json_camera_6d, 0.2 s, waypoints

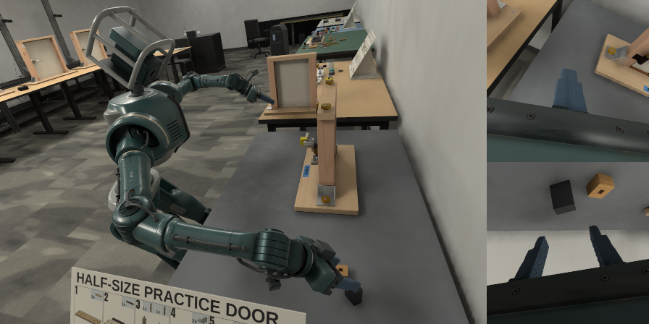R 214 238 622, 79 38 48, -32 -41 85, 59. L 135 -286 1375, 89 41 18, -4 48 -88, 0. Base. Camera 1378, -14 -87 -48
{"right": {"position": [0.214, 0.238, 0.622], "rotation": [-0.525, 0.826, 0.203, -0.323, -0.415, 0.851], "gripper": 0.059}, "left": {"position": [0.135, -0.286, 1.375], "rotation": [0.445, -0.776, -0.448, -0.044, 0.481, -0.876], "gripper": 0.000}, "base": [0.000, 0.000, 0.000]}

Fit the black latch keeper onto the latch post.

{"right": {"position": [0.214, 0.238, 0.622], "rotation": [-0.524, 0.828, 0.200, -0.325, -0.411, 0.852], "gripper": 0.059}, "left": {"position": [0.136, -0.287, 1.375], "rotation": [0.445, -0.776, -0.448, -0.044, 0.481, -0.876], "gripper": 0.000}, "base": [0.000, 0.000, 0.000]}
